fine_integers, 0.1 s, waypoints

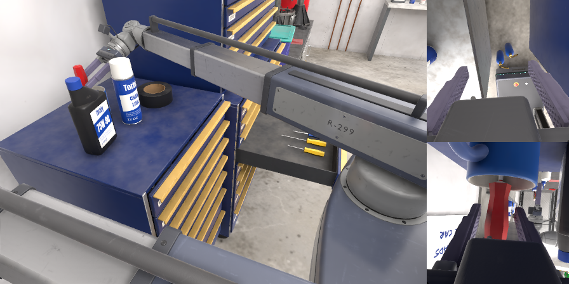R 871 -314 501, 25 87 -43, -96 28 0, 44. L 794 170 366, 0 0 -100, 0 -100 0, 80. Camera 220 242 849, 29 -74 -61, -93 -37 0
87118,-31374,50066,-12730,16868,7990,4447,79357,16953,36552,-31410,0,29,8000

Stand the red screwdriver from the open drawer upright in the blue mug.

87060,-31380,50067,-12625,16795,8060,4845,79361,16941,36581,-31415,0,13,8000
